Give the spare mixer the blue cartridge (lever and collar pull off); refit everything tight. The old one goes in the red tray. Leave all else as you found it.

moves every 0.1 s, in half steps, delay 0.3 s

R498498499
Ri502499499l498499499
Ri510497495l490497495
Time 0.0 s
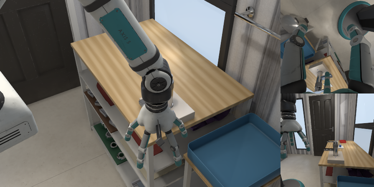C540 R504673398500600500437500578158t500410647i585472647m553573647r447573647l415472647e448525391

Ri519494489l481494489
Ri518494489l482494489
Ri516495489l484495489
Ri512496491l488496491
hold
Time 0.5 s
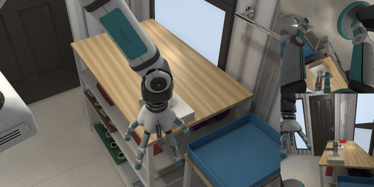C540 R504673398500600500437500578158t500410647i601467638m553573647r447573647l399467638e448525391

hold
R501498498
R515498489500502500500t500504500m498497500r502497500
R532498478500504500500t500507500m496494500r504494500
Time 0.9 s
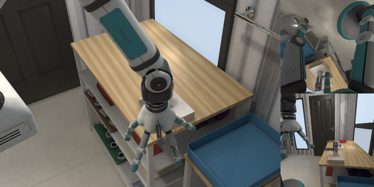C540 R504673398500600500437500578158t500410647i613463629m553573647r447573647l387463629e448525391

R554498467500506500500t500510500m494492500r506492500
R570498459500508500500t500510500m494492500r506492500
R584500449500508500500t500509500m494492500r506492500
R593502443501510498500t500507500m494491500r506491500
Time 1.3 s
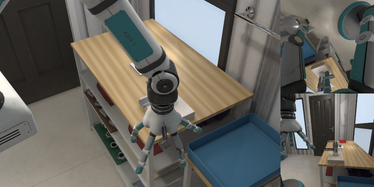C540 R511672394500600500439500580149t500417647i613463629m549567647r452567647l387463629e451528389

R596504442501510498500t500505500m494491500r506491500
R592504445498510499500t500505500m494491500r506491500
R582502452498508499500t500506500m493491500r507491500
R569502460499506497500t500507500m493491500r507491500
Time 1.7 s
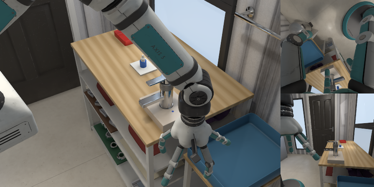C540 R531673382499600501445499584125t500428647i613463629m541556647r459556647l387463629e461537383

R553502469499506497500t500508500m493491500r507491500
R539502476t500508500m493491500r507491500
R521502488t500508500m493491500r507491500
Rt500508500m493491500r507491500
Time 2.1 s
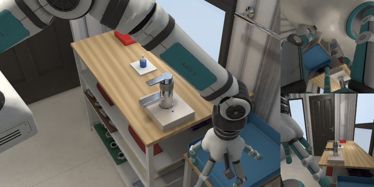C540 R547674373500600500450500587102t500436647i613463629m533546647r467546647l387463629e468548379

R497496501t500509500m497495500r503495500
Rt500510500m497496500r503496500
Rt500510500
Rt500504499m497496499r503496499
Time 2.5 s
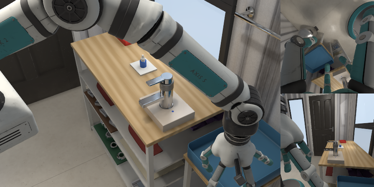C540 R550675371500600500450500587079t500446647i613463629m526536647r474536647l387463629e469550378

Rt500515496i498501502m492488496r508488496l502501502
R496496499t500503500i500501500m500500499r500500499l500501500
Rt500505499m499498499r501498499
R497496501t500497502i501499499m504506502r496506502l499499499
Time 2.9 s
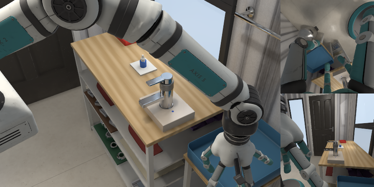C540 R550675371500600500450500587063t500457646i613463629m522531646r478531646l387463629e469550378

Rt500498501i501499499l499499499
hold
B501502500
B503507500
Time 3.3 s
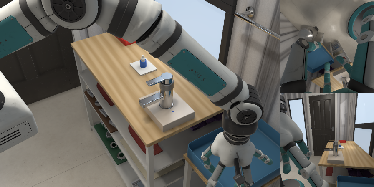C540 R550674371500600500450500587064t500459647i613463629m523532646r477532646l387463629e469550378

B506515500
B510523500
B514530500
B516537500
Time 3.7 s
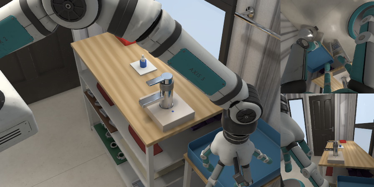C540 R549675374500600500450500587066t500459647i613463629m524533647r476533647l387463629e468550382

B519543500
B521548500
B523553500
B525557500
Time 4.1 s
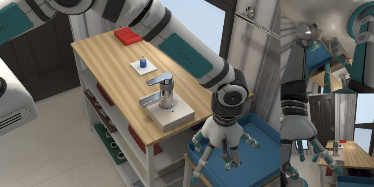C540 R545674391500600500450500587067t500458647i613463629m524533647r476533647l387463629e464550398

B527561500
B528563500
B528564499
B528564499
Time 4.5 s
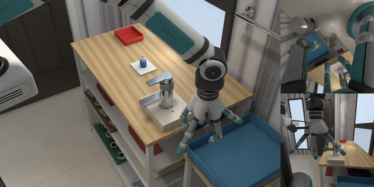C540 R538674417500600500450500587067t500458647i613463629m524533647r476533647l387463629e457550424

B527563500
B527561500
B526559500
B524556500
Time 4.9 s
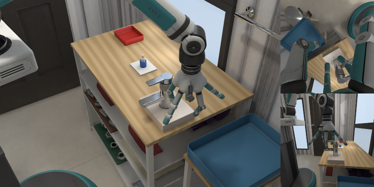C540 R530674446500600500450500587067t500459647i613463629m524533647r476533647l387463629e449550453

B522551500
B520546500
B518540500
B515534500
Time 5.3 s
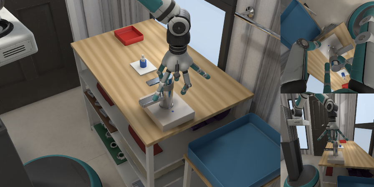C540 R523674472500600500450500587067t500459647i613463629m524533647r476533647l387463629e442550479

B512527500
B508519500
B505511500
hold
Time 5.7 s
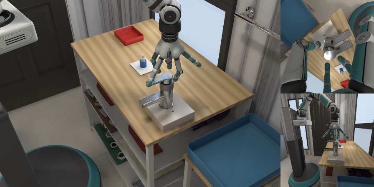C540 R518674489500600500450500587067t500459647i613463629m524533647r476533647l387463629e437550496

hold
hold
hold
hold
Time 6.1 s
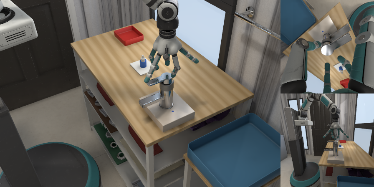C540 R518674491500600500450500587067t500459647i613463629m524533647r476533647l387463629e437550499

R496498502
R494506508
R494516513500502500500
R495528511
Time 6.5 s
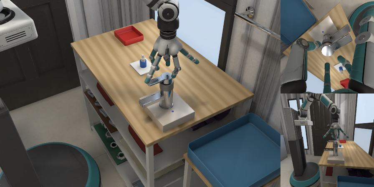C540 R518675491500600500450500587067t500458647i613463629m524533647r476533647l387463629e437550499

R497536505t500502500m499498500r501498500
R497536501t500506500m497495500r503495500
R498526499t500509500m495493500r505493500
R497512501t500510500m494491500r506491500
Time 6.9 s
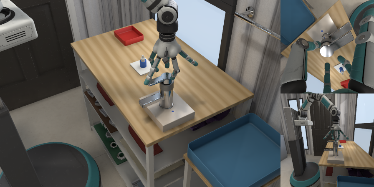C540 R517681493500600500451500587066t500459647i613463629m524533647r476533647l387463629e439553499

Rt500503500m497496500r503496500
Rt500510496i498501501m494493497r506493497l502501501
Rt500522489i496501504m489485491r511485491l504501504
Rt500533479i494502505m483477483r517477483l506502505
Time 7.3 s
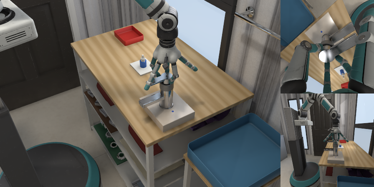C540 R517684493500600500451500587047t500468647i613463629m519525647r481525647l387463629e440556499

Rt500535477i494502505m483476482r518475482l506502505
Rt500535477i494502505m482475483l506502505
Ri494502505m483475483l506502505
Ri494502504l506502504
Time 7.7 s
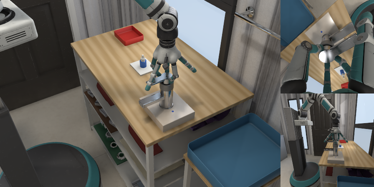C540 R517685493500600500451500587041t500470645i606465635m516523645r483523645l394465635e440556499

R496486502i497501502r518475483l503501502
R496474502
R497458501i497501502l503501502
R495452504
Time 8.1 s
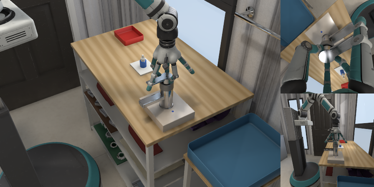C540 R517685493500600500451500587041t500470645i599468640m516523645r483523645l401468640e440555499

R488466514
R480480525
R468494543
R454510563
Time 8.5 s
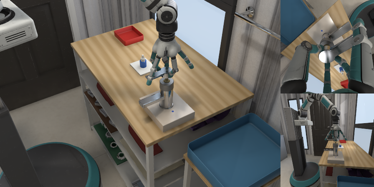C540 R516677495500600500451500587041t500471645i597468642m516523645r484523645l403468642e437550500

R445528579
R440546583
R441560581
R445570576
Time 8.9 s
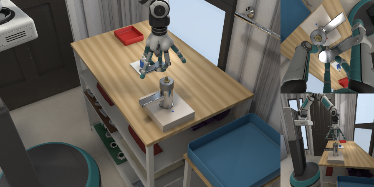C540 R508679507500600500451500587041t500471645i597469642m516523645r484523645l403469642e434546506

R451580568
R456590560t500534478i499500500r517474482l501500500
R464596548
R472598537i498501501l502501501
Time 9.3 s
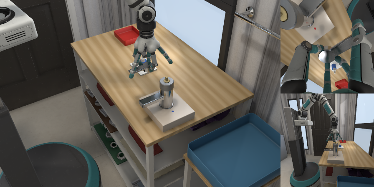C540 R496695524500600500451500587041t500471645i597469642m516523645r484523645l403469642e436550516

R481590524i497501502l503501502
R488578514
R494562505
R497548501t500527485i499500500m487481488r513480488l501500500
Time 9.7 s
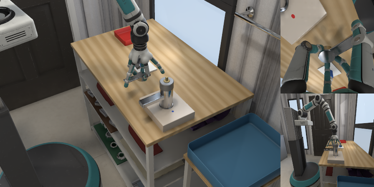C540 R490716533500600500451500587041t500471645i595469643m516523645r483523645l405469643e442564523

R498532499t500510496i501500499m495493497r505493497l499500499
R498520499t500499500m500500501r500500501
R498508499m500501500r500501500
hold
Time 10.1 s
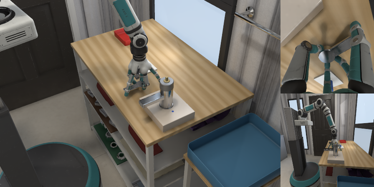C540 R490728534500600500451500587042t500470645i592470644m517523645r483524645l407470644e445574524

Rt500500499m500500499r500500499
Rt500498499m502502499r498502499
Rt500496500m503503500r497503500
Rt500496500r497503500
R498494499t500497501i506498496m502503501r498503501l494498496
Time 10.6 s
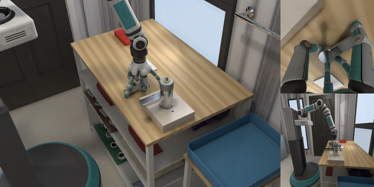C540 R490729534500600500451500587047t500467645i594470643m518525645r482525645l406470643e445575524

R498478499t500494501i512496492m504506501r496505501l488496492
R500458500500502500500t500497501i513496491m503504501r498504501l487496491
R498434499500510500500t500494501i511496492m504506501r496505501l489496492
R499414497500520500500t500494500i508497493m505506500r496506500l492497493
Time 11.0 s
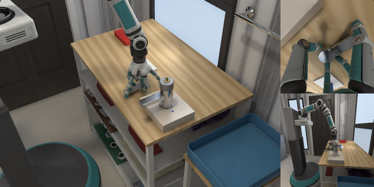C540 R490727534500600500451500587057t500462646i599468640m521529646r479529646l401468640e445574524

R504398491500536500500i505498495m504505500r496505500l495498495
R510390482500550500500t500497500i503499497l497499497
R517388473500560500500
R522390464500566500500
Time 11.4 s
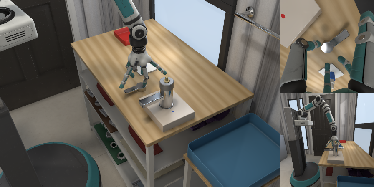C540 R490710533500600500466500594072t500455646i610464631m526536646r474535646l390464631e440559522

R531398451502570501500
R541408441502574501500
R549422429499578502500
R553438420499578502500
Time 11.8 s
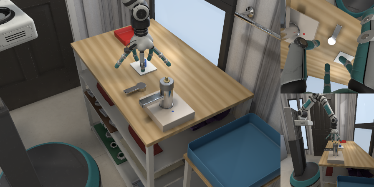C540 R495686525501600500514500599075t500454646i612463629m527537646r473537646l388463629e432544516

R556458415500578500500
R555478414500576500500
R549500422500566500500
R540518438500554500500
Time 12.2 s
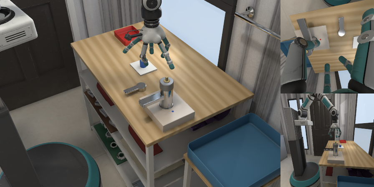C540 R507673508500600500567500574075t500454646i612463629m527537646r473537646l388463629e431541507

R527530458498536499500
R514532476498520499500
R504518491
R498504499
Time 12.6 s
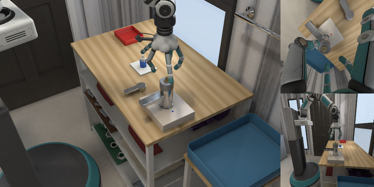C540 R516676495499600500591500541075t500454646i612463629m527537646r473537646l388463629e437550500

hold
hold
R499516502
R500534500
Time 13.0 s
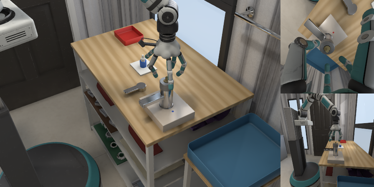C540 R517679493500600500593500538075t500454646i612463629m527537646r473537646l388463629e438552499

R500546500
R497548501t500501500m499499500r501499500
R497542501t500505500m497496500r503496500
R498528499t500508500m495493500r505493500
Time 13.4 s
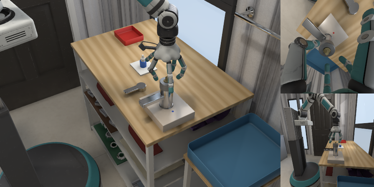C540 R518685493500600500593500538075t500454646i612463629m527537646r473537646l388463629e440557499

R497514501t500510500m494491500r506491500
Rt500508500m496494500r504494500
Rt500510497i498501502m495493498r505493498l502501502
R497498501t500522490i495502504m489485492r511485492l504502504
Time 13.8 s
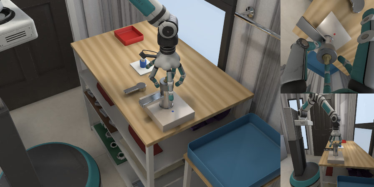C540 R518692493500600500593500538060t500462646i612463629m523531647r477531647l388463629e442561499

Rt500533480i494502505m483476485r518475484l506502505
Rt500534479i494502505m482475484r519474483l506502505
Rt500535479i494502505m481475484r519473483l506502505
Ri494502504l506502505
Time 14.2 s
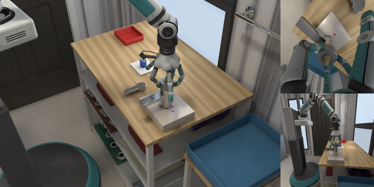C540 R518693493500600500593500538051t500466646i608465633m519526645r480528646l391465633e442561499

R498494499i494502504l506502504
R498486499i494502504l506502504
R499474502i493502504r519472483l507502504
R499454502i493502504l507502504
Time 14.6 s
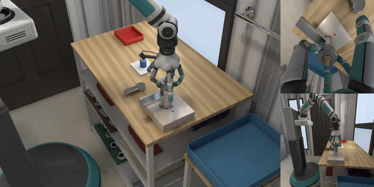C540 R518693493500600500593500538050t500467645i601467638m519526645r480528645l398467638e442561499

R497446501500502500500i493502504l507502504
R497438501
R496434502500504500500i495502502r519472482l504501502
R495444514500518500500
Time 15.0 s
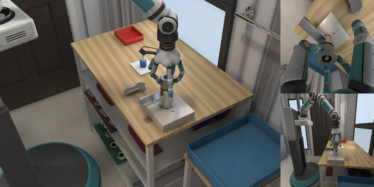C540 R518685493500600500593500537050t500467645i594470643m519527645r480528646l406470643e440556499

R496464531500536500500
R494494551500550500500
R495518567500560500500
R495542581500570500500
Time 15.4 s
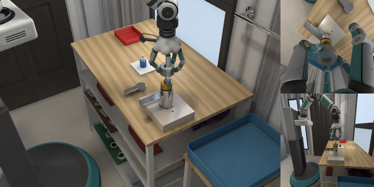C540 R518674497500600500597500524050t500467645i588471645m519527645r480528646l410471645e436549501

R495558589500580500500
R493572590501586498500
R493580588501588498500
R494584583501588498500
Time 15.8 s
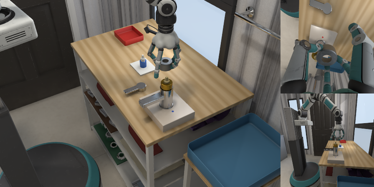C540 R517682514500600499596500472050t500467645i588472645m519527645r480528646l410471645e439554510

R493588578501586498500
R494588569501582498500
R494588561501576498500
R496582548501564498500
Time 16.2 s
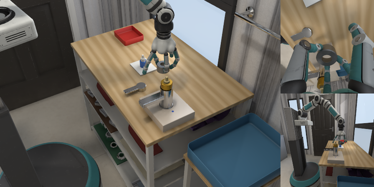C540 R516701532500600499559500419050t500467645i588472645m519527645r480528646l410471645e444568520

R496574534501550498500
R497560518501530498500
R497548508501512498500t500527486m486480489r515478488l501500500
R498532503501504498500t500510496m495493497r506492497
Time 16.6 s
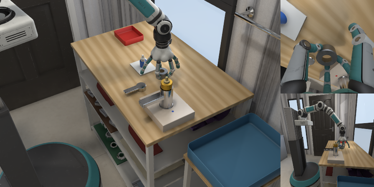C540 R515720543500600499514499401050t500467645i588472645m519527645r480528646l410471645e446584526

R497520501t500499500m500500501r500500501l499500500
R500508500m500501500r500501500l499500500
hold
Rt500500499m500501499r500500499
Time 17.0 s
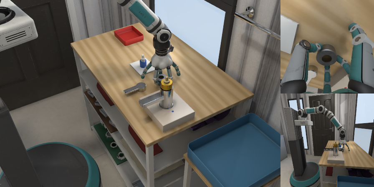C540 R515728544500600500508500400053t500466645i588472645m519527646r479529646l410471645e446592527

Rt500497500i504499498m503503500r498502500l496499498
Rt500493500i510497495m505506500r496505500l490497494
Rt500493501i517494491l487496492
Rt500496501i514495492m503503501l487496491
R498486499t500497501i511496492m502503501r498502500l488496491
